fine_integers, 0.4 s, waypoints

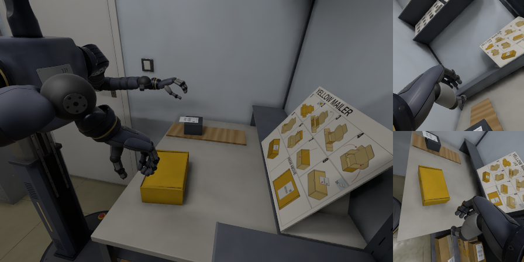R 472 -197 262, -5 -7 -100, 57 82 -8, 30, tips 15 24 124, 21 69 125, 4 69 126, -13 70 122, -27 72 109. L 417 425 269, 79 0 -62, -62 0 -79, 30, tips 15 -24 125, 21 -70 125, 4 -70 125, -12 -70 121, -27 -72 109. Base. Camera 684 -515 564, -16 87 -47, 98 21 4
47198,-19729,26171,-9378,-29668,1248,2985,1482,2432,12413,2087,6931,12548,414,6904,12553,-1262,7018,12163,-2741,7198,10943,41682,42509,26945,-16851,16762,-8128,3031,1527,-2440,12462,2119,-6973,12505,415,-6970,12518,-1231,-6960,12139,-2726,-7204,10901,0,0,0

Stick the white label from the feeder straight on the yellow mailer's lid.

46953,-19463,26315,-9384,-29695,1276,2938,1475,2453,12454,2084,6869,12571,411,6977,12488,-1264,7013,12167,-2745,7228,10943,41316,42760,27025,-16846,16740,-8169,3056,1537,-2406,12468,2116,-6958,12562,406,-6981,12473,-1233,-6953,12142,-2731,-7184,10900,-2076,-145,1506
